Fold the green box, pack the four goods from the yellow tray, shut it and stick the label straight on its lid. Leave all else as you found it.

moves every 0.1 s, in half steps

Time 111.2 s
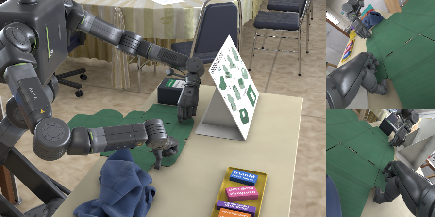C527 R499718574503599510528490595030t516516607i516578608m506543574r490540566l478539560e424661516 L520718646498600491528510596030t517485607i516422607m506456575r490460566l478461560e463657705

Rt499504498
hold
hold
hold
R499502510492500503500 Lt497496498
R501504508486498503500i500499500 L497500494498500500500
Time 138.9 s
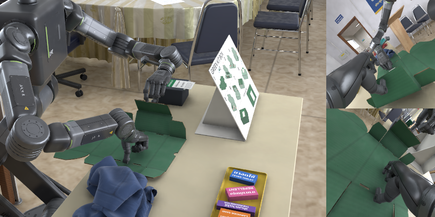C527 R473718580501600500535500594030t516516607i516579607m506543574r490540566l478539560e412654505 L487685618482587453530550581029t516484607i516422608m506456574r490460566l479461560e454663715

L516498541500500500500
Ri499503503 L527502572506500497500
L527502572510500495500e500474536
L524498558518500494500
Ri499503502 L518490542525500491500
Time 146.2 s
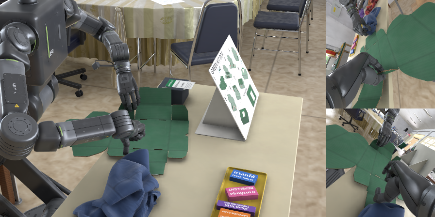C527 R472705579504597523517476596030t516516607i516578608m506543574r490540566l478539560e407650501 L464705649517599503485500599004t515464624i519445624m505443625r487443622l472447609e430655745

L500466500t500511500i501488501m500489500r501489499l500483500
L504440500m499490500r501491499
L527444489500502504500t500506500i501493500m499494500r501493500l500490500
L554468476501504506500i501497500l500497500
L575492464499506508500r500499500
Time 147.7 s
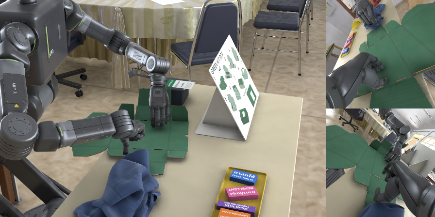C527 R471705579504597523517476596030t516516607i516578608m506543574r490540566l478539560e407650501 L491713636500600500496500600026t516474624i521433625m504433625r488432622l472431610e449662723

hold
Lm499500500
Lt499499500
R496502502500502500500
R468512505498510500500 Li500499501m500499500
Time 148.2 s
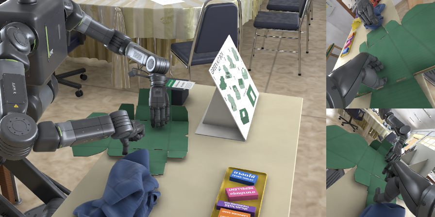C527 R471705579504597524518476596030t516516607i516578608m506543574r490540566l478539560e407650500 L491713636499600500496500600026t516474624i521433625m504433625r488432622l472431610e449662723

R442526506496518500500
R444548506496520500500 L496516504
R465564508498520502500 Lt498498500
R485548516
R498518522500506500500 Li501498500
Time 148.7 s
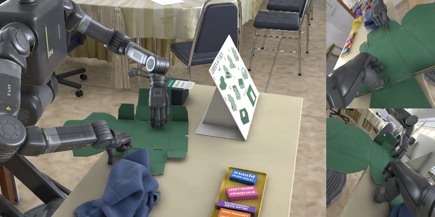C527 R461717582507598521532478592030t516516607i516578608m506543574r490540566l478539560e399650499 L491713636500600500495500600026t515474624i521434625m504432625r488432622l472431610e449662723

R505500526
R504494524504500498500 Lt498498500
R502480520518498494500 L498516502500500500500t498498500
R500464516529500491500
R501456514533500489500
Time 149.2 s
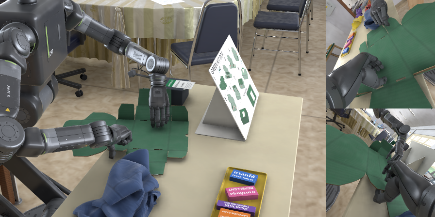C527 R461712587512593534531464588030t516516607i516578608m506543574r490540566l478539560e397652499 L491713636500600500495500600026t516474624i521433625m504432625r488432622l472431610e449662723

R502454520531500489500e478506498
R503460528525500491500
R504466536521500494500 Li500498501
R504476544518500494500
R505490548514500495500
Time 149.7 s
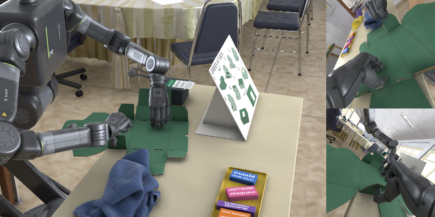C527 R461703595518584551528446579030t516516607i516578608m506543574r490540566l478539560e394656501 L491713636500600500495500600026t515474625i521433625m504432625r488432622l472431610e449662723

R503504550 Li500498501
R503514548502500500500 Lt497498500
R504524544
R504532540 Lt497497500
R503540532
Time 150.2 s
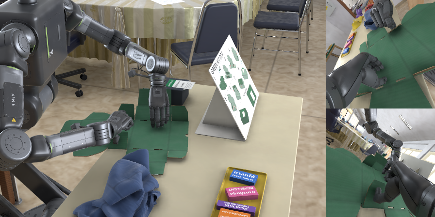C527 R462708608519582554527443577030t516516607i516578608m506543574r490540566l478539560e398664507 L491713636500600500495500600026t515474625i521433626m504432625r488432622l472431610e449662723

R504542522 Li500497500
R503530512 L498518502
R500512502e500502504
R501480492e499484488 Lt498498499
R502446480e495466472
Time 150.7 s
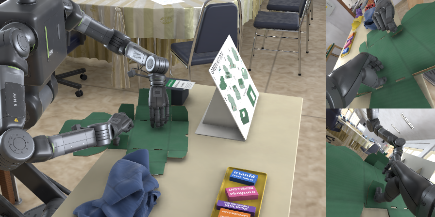C527 R462708608519583553527444578029t516517607i516578608m506543574r490540566l478539560e399665508 L491713636500600500495500600026t514474624i521432625m504432625r488432622l472431610e449662723

R501434454502500500500e482452462 Lt499498499
R499450430496500502500e471444457
R498476420485500508500e482434458
R504494419473500511500 Li500499501
R528500435475498509500 Lt500496499i500501500
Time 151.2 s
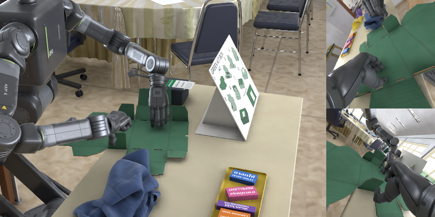C527 R462700589515590542530456585030t516516607i516578608m506543574r490540566l478539560e396649498 L491713636500600500495500600027t514474624i521433625m504432625r488432622l472431610e449662723

R554502454482498506500 Lt501492499i500503500m500502500
R576504472490496503500 Lt501488498i500505499
R589504481494496503500 Lm500502499
R593506485496496502500 Lt501493498m500502499
R593508485498496500500 Lt500501500i499502500m501500500
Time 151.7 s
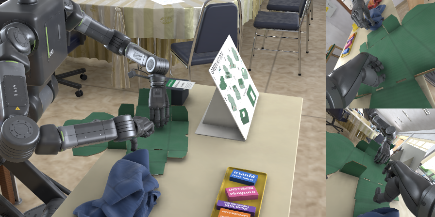C527 R482702582511593536528462588030t516516607i516578608m506543574r490540566l478539560e407652502 L491714635500600499496501600013t516464622i521436624m504435624r488432622l472431610e449662723

R591510485498494500500e566520538 Lt500504501i499500500
R587516487496494500500e568514539 Lt500509502i500496501m500498501
R587524487494494501500 L499514510t500511502m499497501
R579528490496494500500 Lt500512503i500495502
R550518495 Lt499512503
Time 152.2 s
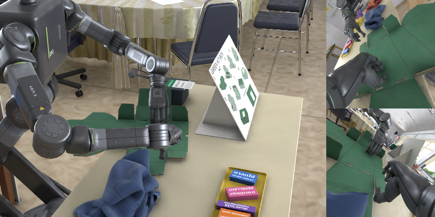C527 R504708578508593535523464591030t516516607i516578608m506543574r490540566l478539560e425657514 L491713636500600499496501600019t516468623i521435625m504433625r488432622l472431610e449663723

Lt499512503i499495502m500497502
Lt499513502m500498501
R500498500498500500500 Lt498514502
R500500500 Li500494501
Lt499512502
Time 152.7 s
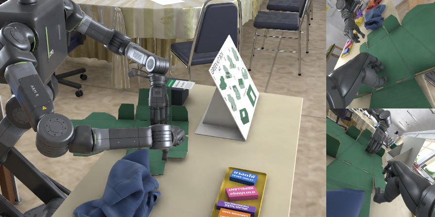C527 R505708578508594534523465591030t516516607i516578608m506543574r490540566l478539560e427658515 L491713636500600499496501600023t516472624i521434625m504432625r488432622l472431610e449662723

R504504502 Lt498512502
R520530498498496500500 Lt498513502i500494501
R534554499496492500500 Lt498512501m501499500
R527542509496492500500 Lt498512501m501500500
R512514521498496500500 Lm500501500
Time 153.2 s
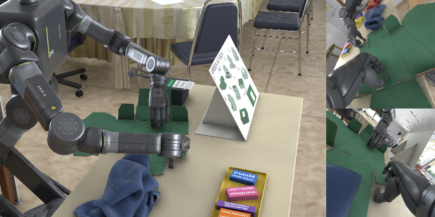C527 R510716578506594533519467592030t516516607i516578608m506543574r490540566l478539560e433660523 L491713635500600499496501600027t516474624i521432626m505431626r488432622l472431610e449662723

R503500526500500500500
R501496526506500497500 Lt497511501i500496500
R500482520518500496500
R499466514529500493500 Li500497500
R499458514533500493500e486512499
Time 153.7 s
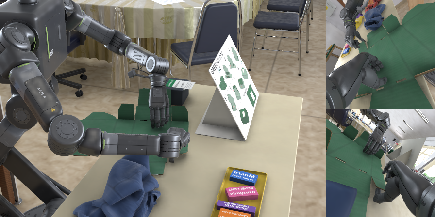C527 R510712584509590543518456588030t516516607i516578608m506543574r490540566l478539560e432663524 L491713635500600500495500600028t515475624i521430625m504432625r488432622l472431610e449662723

R500454522530500495500 Lt497510501i500499500
R501460532518500498500 Li500500501
R502466542510500499500 Lt497509501
R503478548 Li500501500
R503490550 Lt497507501
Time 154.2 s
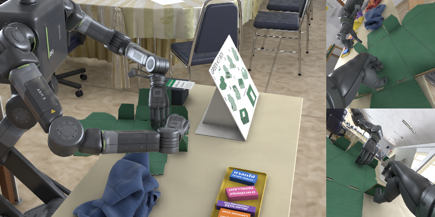C527 R510703592511582557516442580030t516516607i516578608m506543574r490540566l478539560e432665526 L491713635500600499495501600029t515476624i521431626m504433626r488432622l472431610e449662723

R503504552
R503516550 Lt497507501i501502500
R503526546
R502532540 Lt497506501
R501540532 Li500503500
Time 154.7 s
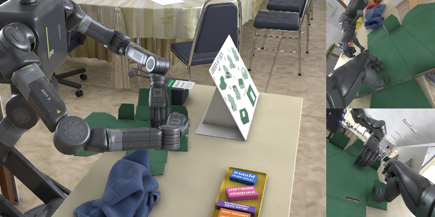C527 R511707604511582557516442580030t516516607i516578608m506543574r490540566l478539560e434668533 L491713635500600499495501600028t515476625i521431626m504433626r488432622l472431610e449662723

R500542524t499500500e506510523
R501528512e503504514 Lt497505501
R498512504 Li500503499
R499484494 Lt497504501i500503499
R500452480502500500500
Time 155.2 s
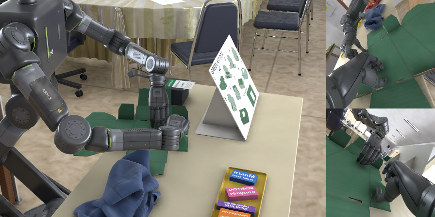C527 R511709606511583555516443581030t515516607i516578608m506543574r490540566l478539560e435668534 L491713636500600500495500600025t515474625i521434625m504433626r488432622l472431610e449662723

R502436458 Lt498505501i500499500
R498446438t501500500
R496468424496500500500
R494488420490500503500e490470457
R486498421486498503500
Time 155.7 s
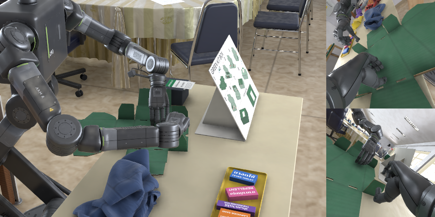C527 R510700588511585552517447583030t516516607i516578608m506543574r490540566l478539560e431662523 L491713636500600500495500600026t515474625i521433625m504433626r488432622l472431610e449662723

R474500424484498504500
R459498428482496504500 Lt497505500m500500499
R445500431482494504500
R439504434480492502500
R437508438478492502500 Lm500500501
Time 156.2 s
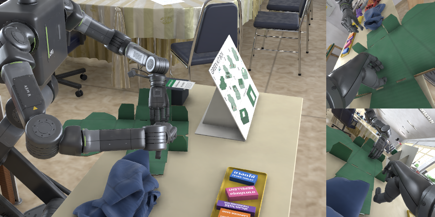C527 R497701569507592537514462591030t516516607i516578608m506543574r490540566l478539560e422655510 L491713636500600500495500600026t515475624i521433625m504433625r488432622l472431610e449662723

R440516440474492505500e461464456
R444528445470490505500
R458540462466488505500 Li500499501
R472546481468488505500
R487532493478494504500 Lt498503501i499498501
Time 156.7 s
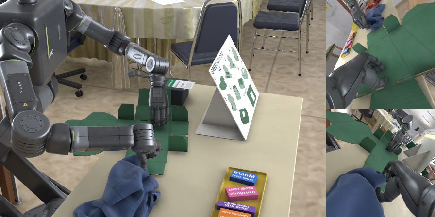C527 R485710557501599512506488599030t516516607i516578608m506543574r490540566l478539560e415649503 L491713636500600500495500600026t515475624i521434625m504433625r488432622l472431610e449662723

Lm500499500
hold
Rt500499500 Lt498503501
Li500497500
hold
R502500504
R502502504
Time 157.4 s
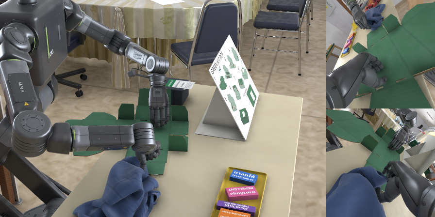C527 R484711557501599510507490599030t516516607i516578608m506543574r490540566l478539560e416649503 L491713636500600500495500600026t515474625i521432625m504432625r488432622l472431610e449662723

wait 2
Lm500501500
Lt499504501i501499501
R510504503500498500500
R524516504500494500500
R524526504500486500500 Li500499500
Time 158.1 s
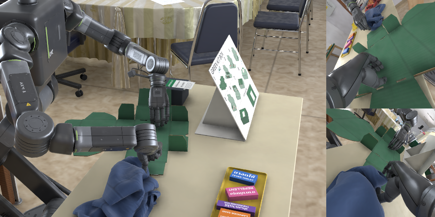C527 R486712557500599510505490599030t516516607i516578608m506543574r490540566l478539560e418651505 L491713636500600500495500600026t515474625i521433626m504433625r488432622l472431610e449662723

R512532503500478500500 Lt498503500
R500530504500478500500
R499520506
R499510508
R500508516
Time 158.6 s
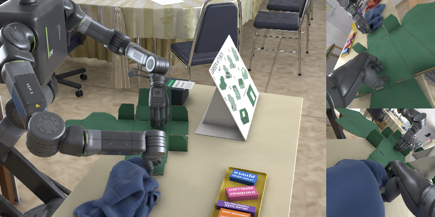C527 R488717558499599510492490599030t516516607i516578608m506543574r490540566l478539560e423653510 L491713636500600500495500600026t515474624i521433625m504433625r488432622l472431610e449662723

R500508522
R500506524 Lm500499500
R500506524t499501500
hold
R499506514506500499500t498503499
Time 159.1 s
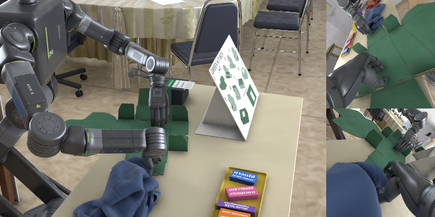C527 R488717560499600509492491599032t518514608i516578608m506543574r490540566l478539560e424654510 L491713636500600500495500600027t515475624i521433625m504433625r488432622l472431610e449662723

R499500510512500501500 Lt498501500
R499496510516500502500t497504499
R501494510520498502500t497504499 Lt498501501i500497501
R501490508524498502500 Lt498500501
R503486508526500501500t497505498
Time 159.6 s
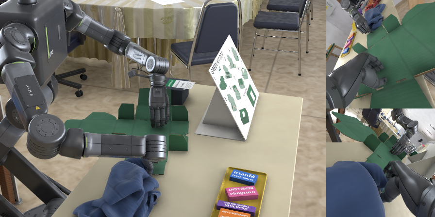C527 R488716561498597523492477597031t517515608i516578608m506543574r490540566l478539560e423656511 L491713636500600500495500600026t515475625i521433625m504432625r488432622l472431610e449662724

R503486508526500503500
R502486500524500504500e503504506
R502484498522500502500t501498501 Lt498501500
R502484498520500502500t502497501
R500486500518500502500 Li501498500
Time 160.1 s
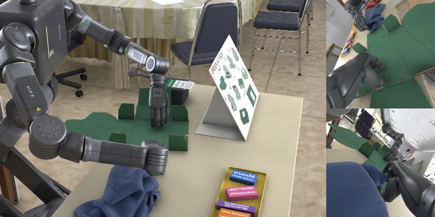C527 R488712562497591542492458591028t515518606i516578608m506543574r490540566l478539560e423658513 L491713636500600500495500600026t515474625i521433626m504432625r488432622l472431610e449662724

R500486500514500503500
R500482504510500501500
R499474512
R500468520
R502468524
